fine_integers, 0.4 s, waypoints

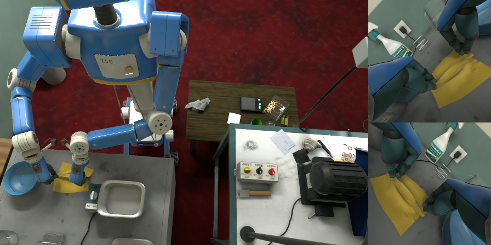R 513 -322 891, 1 6 -100, 99 12 1, 0, tips 14 40 124, 22 46 124, 4 46 125. L 520 -200 890, 0 -6 -100, -97 23 -1, 0, tips 15 -39 125, 22 -51 126, 4 -51 125. Base. Camera 721 227 1981, -38 3 -92, 4 100 2
51345,-32216,89098,-20639,-23188,-803,0,1360,4041,12442,2171,4645,12438,419,4638,12492,52025,-20002,89010,19299,-24292,657,0,1452,-3932,12512,2154,-5071,12580,434,-5075,12533,0,0,0

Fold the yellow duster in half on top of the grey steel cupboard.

51442,-32169,90737,-20633,-23195,-806,0,1560,4242,12344,2071,4895,12438,419,4939,12492,52142,-20029,90598,19301,-24287,661,26,1600,-5339,12034,2025,-4139,12268,456,-4794,12391,-1,2,0
